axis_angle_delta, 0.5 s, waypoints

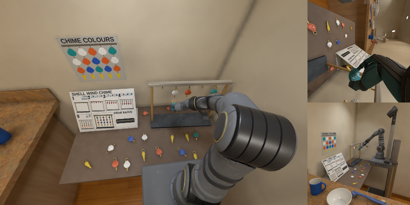R 423 -16 306, 69 9 -72, -12 99 0, 22, tips 13 16 104, 13 64 105, 5 36 58. Base. Head -7 49. Camera 17 149 819, 66 -8 -75, -12 -99 0

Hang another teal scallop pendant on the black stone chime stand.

position: 5.7 5.5 3.6; rotation: 0.00 -0.88 -0.47 20.3; gripper: 0.8; thumb: 0.0 0.4 -0.1; index: 0.0 -0.5 -0.1; middle: 0.0 0.0 0.0
base: 0.0 0.0 0.0
